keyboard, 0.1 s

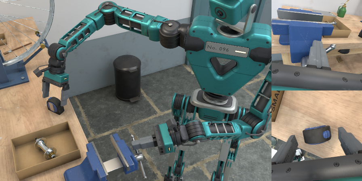R -354 776 888, -18 94 -30, -86 0 51, 94. L -6 747 609, -97 17 -14, -15 0 99, 0. Camera 841, 0 64 77, 100 1 0

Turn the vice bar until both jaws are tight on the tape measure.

R> a2 f8 s3
